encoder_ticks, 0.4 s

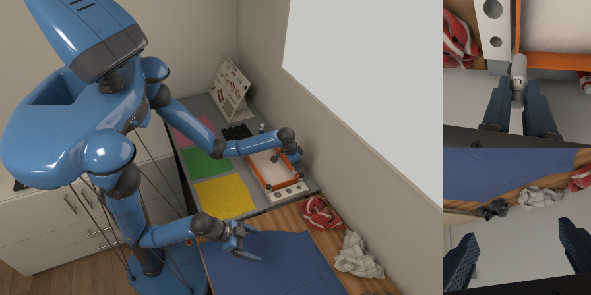R joints 6 -13 142 5 -74 -5, 485 -239 204, 82 0 -57, 0 100 0, 94. L joints -5 34 83 -7 -99 19, 686 194 152, 33 10 -94, -28 96 0, 19. Torso joints 737. Base. Camera 434 -691 1133, -8 71 -70, 100 7 -4
2118,1895,3661,2107,1211,1990,94,1994,2440,2994,1963,925,2262,19,737,0,0,2048

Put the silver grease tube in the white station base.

2117,1894,3662,2106,1211,1990,94,1958,2477,2858,1965,1020,2290,13,737,0,0,2048
